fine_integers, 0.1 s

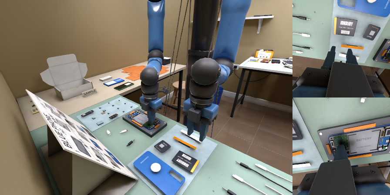R 432 47 838, 0 0 -100, 0 -100 0, 0. L 450 282 903, 0 0 -100, 0 -100 0, 34. Base. Camera 834 442 1252, -61 -64 -46, -70 71 -6
43247,4739,83785,31395,5,-49,0,45049,28180,90295,-31404,-17,-71,3400,0,0,0

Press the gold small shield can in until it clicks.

43768,3648,84455,31383,827,-51,3200,45075,28182,90257,-31405,-17,-63,3400,0,0,0
